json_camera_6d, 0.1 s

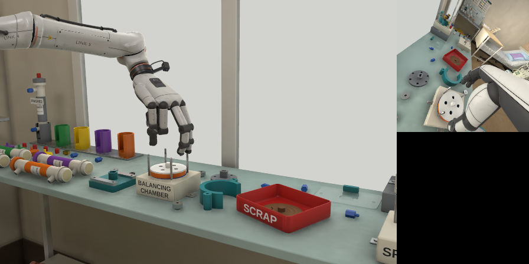R -83 31 1092, 1 98 19, 67 13 -73, 115, tips 21 -2 177, 34 134 178, 9 135 178, -14 57 94, -30 56 85. Camera 375, -1 -98 -19
{"arm": {"position": [-0.083, 0.031, 1.092], "rotation": [0.740, -0.140, 0.658, 0.672, 0.134, -0.728], "gripper": 0.115, "thumb": [0.021, -0.002, 0.177], "index": [0.034, 0.134, 0.178], "middle": [0.009, 0.135, 0.178], "ring": [-0.014, 0.057, 0.094], "little": [-0.030, 0.056, 0.085]}}

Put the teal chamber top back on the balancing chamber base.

{"arm": {"position": [-0.086, 0.030, 1.094], "rotation": [0.740, -0.139, 0.658, 0.673, 0.134, -0.728], "gripper": 0.110, "thumb": [0.021, 0.001, 0.177], "index": [0.034, 0.130, 0.178], "middle": [0.009, 0.132, 0.178], "ring": [-0.014, 0.057, 0.094], "little": [-0.030, 0.056, 0.085]}}
